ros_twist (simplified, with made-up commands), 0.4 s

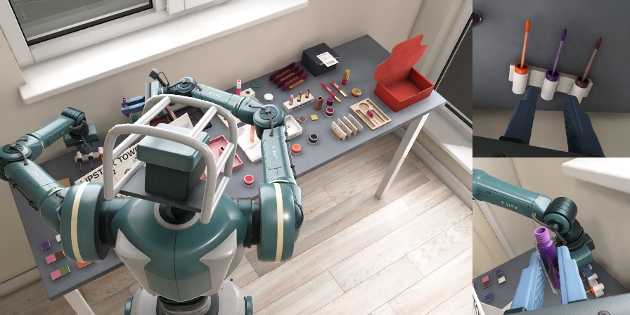R 520 213 335, -10 95 -29, 99 11 0, 15. L 560 404 76, 18 6 -98, -29 96 0, 29. Base. Camera -455 -97 1366, 60 -3 -80, -1 -100 2

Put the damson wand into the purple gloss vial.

right_twist: {linear: {x: 0.000, y: 0.000, z: 0.000}, angular: {x: 0.00, y: 0.00, z: 0.00}}
right_gripper: {position: 0.000}
left_twist: {linear: {x: 0.013, y: 0.000, z: -0.093}, angular: {x: 0.00, y: 0.00, z: 0.00}}
left_gripper: {position: 0.029}
cmd_vel: {linear: {x: 0.000, y: 0.000}, angular: {z: 0.000}}
